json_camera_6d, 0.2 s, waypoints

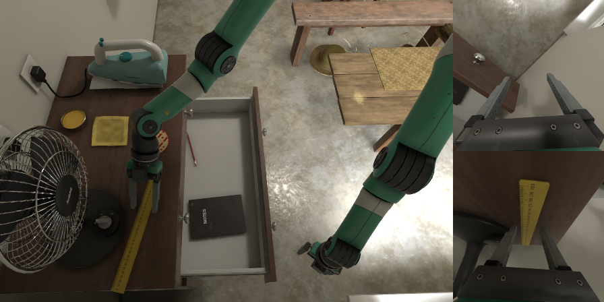R -227 152 770, -13 91 39, 98 18 -8, 50. L 269 344 867, -1 46 89, 78 56 -28, 80. Base. Camera 1081, 1 -45 -89
{"right": {"position": [-0.227, 0.152, 0.770], "rotation": [0.142, -0.377, 0.915, 0.981, 0.178, -0.078], "gripper": 0.050}, "left": {"position": [0.269, 0.344, 0.867], "rotation": [0.627, -0.691, 0.359, 0.779, 0.560, -0.282], "gripper": 0.080}, "base": [0.000, 0.000, 0.000]}

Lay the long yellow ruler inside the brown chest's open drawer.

{"right": {"position": [-0.230, 0.155, 0.774], "rotation": [0.142, -0.378, 0.915, 0.981, 0.179, -0.078], "gripper": 0.050}, "left": {"position": [0.269, 0.344, 0.867], "rotation": [0.627, -0.692, 0.359, 0.779, 0.560, -0.282], "gripper": 0.080}, "base": [0.000, 0.000, 0.000]}
